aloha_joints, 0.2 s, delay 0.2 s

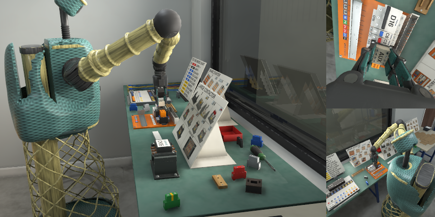R joints 130 45 49 134 104 65 2, 522 -156 126, 0 -1 -100, 96 -27 0, 35. Torso joints 620. Base. Camera -171 -1756 565, 39 88 -27, 91 -41 -3
[2.270, 0.782, 0.850, 2.342, 1.809, 1.127, 0.034, 0.31, 0.620, 0.000, 0.000, 0.000]

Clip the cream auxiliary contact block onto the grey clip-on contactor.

[2.262, 0.778, 0.845, 2.343, 1.796, 1.119, 0.040, 0.22, 0.620, 0.000, 0.000, 0.000]
